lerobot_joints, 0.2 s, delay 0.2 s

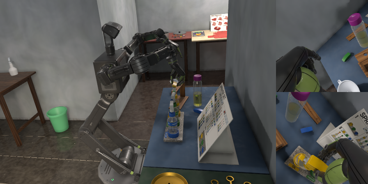R joints 114 32 -101 100 93 -87 64, 463 -115 1054, -35 -12 -93, 94 0 -35, 19, tips 18 30 124, 24 64 125, 7 63 125, -10 43 56, -22 42 51. L joints 131 75 -108 120 85 -68 36, 450 291 1112, 9 -1 -100, -97 21 -9, 64, tips 15 7 124, 15 -101 125, 6 -44 74, -10 -40 66, -22 -39 60. Torso joints 406. Base. Camera 533 -1506 1642, -21 89 -41, 98 18 -11
{"right_j1.pos": 114.3, "right_j2.pos": 31.7, "right_j3.pos": -101.1, "right_j4.pos": 100.4, "right_j5.pos": 93.2, "right_j6.pos": -86.7, "right_j7.pos": 63.7, "right_grip.pos": 20, "right_thumb_x.pos": 17.7, "right_thumb_y.pos": 29.7, "right_thumb_z.pos": 124.2, "right_index_x.pos": 24.3, "right_index_y.pos": 64.0, "right_index_z.pos": 125.1, "right_middle_x.pos": 7.1, "right_middle_y.pos": 63.1, "right_middle_z.pos": 124.9, "right_ring_x.pos": -10.1, "right_ring_y.pos": 43.1, "right_ring_z.pos": 55.8, "right_little_x.pos": -22.0, "right_little_y.pos": 41.8, "right_little_z.pos": 50.6, "left_j1.pos": 130.8, "left_j2.pos": 74.6, "left_j3.pos": -108.3, "left_j4.pos": 120.3, "left_j5.pos": 85.5, "left_j6.pos": -68.4, "left_j7.pos": 36.0, "left_grip.pos": 66, "left_thumb_x.pos": 15.0, "left_thumb_y.pos": 6.6, "left_thumb_z.pos": 124.3, "left_index_x.pos": 14.9, "left_index_y.pos": -100.7, "left_index_z.pos": 125.1, "left_middle_x.pos": 6.4, "left_middle_y.pos": -43.6, "left_middle_z.pos": 74.0, "left_ring_x.pos": -9.9, "left_ring_y.pos": -39.9, "left_ring_z.pos": 66.1, "left_little_x.pos": -21.5, "left_little_y.pos": -38.9, "left_little_z.pos": 59.8, "t1.pos": 406.1, "forward.pos": 0.0, "left.pos": 0.0, "turn_left.pos": 0.0}

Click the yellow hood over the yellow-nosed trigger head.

{"right_j1.pos": 118.0, "right_j2.pos": 35.5, "right_j3.pos": -104.1, "right_j4.pos": 116.1, "right_j5.pos": 79.2, "right_j6.pos": -82.1, "right_j7.pos": 78.2, "right_grip.pos": 4, "right_thumb_x.pos": 21.5, "right_thumb_y.pos": 62.1, "right_thumb_z.pos": 111.0, "right_index_x.pos": 21.5, "right_index_y.pos": 46.9, "right_index_z.pos": 118.3, "right_middle_x.pos": 4.9, "right_middle_y.pos": 47.5, "right_middle_z.pos": 117.2, "right_ring_x.pos": -10.2, "right_ring_y.pos": 43.3, "right_ring_z.pos": 55.7, "right_little_x.pos": -21.6, "right_little_y.pos": 41.9, "right_little_z.pos": 50.5, "left_j1.pos": 130.6, "left_j2.pos": 74.6, "left_j3.pos": -108.4, "left_j4.pos": 120.2, "left_j5.pos": 85.3, "left_j6.pos": -68.2, "left_j7.pos": 36.1, "left_grip.pos": 67, "left_thumb_x.pos": 15.0, "left_thumb_y.pos": 7.1, "left_thumb_z.pos": 124.4, "left_index_x.pos": 15.0, "left_index_y.pos": -100.7, "left_index_z.pos": 125.1, "left_middle_x.pos": 6.4, "left_middle_y.pos": -43.5, "left_middle_z.pos": 73.3, "left_ring_x.pos": -9.9, "left_ring_y.pos": -39.8, "left_ring_z.pos": 66.0, "left_little_x.pos": -21.0, "left_little_y.pos": -39.2, "left_little_z.pos": 59.1, "t1.pos": 406.8, "forward.pos": 0.2, "left.pos": -0.2, "turn_left.pos": 0.0}
